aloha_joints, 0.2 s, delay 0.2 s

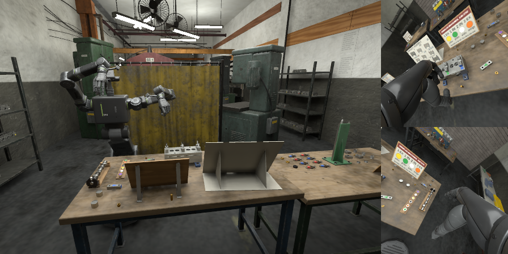R joints 134 2 -81 73 -88 100 -108, 427 80 501, 0 0 -100, 100 0 0, 96, tips 15 -12 123, 21 106 124, 4 106 125, -13 107 122, -28 104 102. L joints 51 107 -30 122 83 -72 40, 355 473 306, 1 7 -100, -96 -28 -3, 19, tips 17 -22 107, 17 -69 108, 6 -44 74, -10 -40 66, -21 -39 59. Torso joints 290. Base. Camera 1759 484 590, -96 14 -26, 14 99 -1
[0.897, 1.870, -0.531, 2.130, 1.451, -1.258, 0.693, 0.20, 0.017, -0.022, 0.107, 0.017, -0.069, 0.108, 0.006, -0.044, 0.074, -0.010, -0.040, 0.066, -0.021, -0.039, 0.059, 2.338, 0.035, -1.419, 1.282, -1.537, 1.742, -1.885, 1.00, 0.015, -0.012, 0.123, 0.021, 0.106, 0.124, 0.004, 0.106, 0.125, -0.013, 0.107, 0.122, -0.028, 0.104, 0.102, 0.290, 0.000, 0.000, 0.000]

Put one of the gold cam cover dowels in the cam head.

[0.763, 1.785, -0.810, 2.068, 1.052, -1.032, 0.961, 0.16, 0.017, -0.025, 0.106, 0.017, -0.067, 0.107, 0.006, -0.043, 0.074, -0.010, -0.040, 0.066, -0.021, -0.039, 0.060, 2.338, 0.034, -1.419, 1.281, -1.537, 1.743, -1.886, 1.00, 0.015, -0.012, 0.123, 0.021, 0.106, 0.124, 0.004, 0.106, 0.125, -0.013, 0.107, 0.122, -0.028, 0.104, 0.102, 0.290, 0.000, 0.000, 0.000]
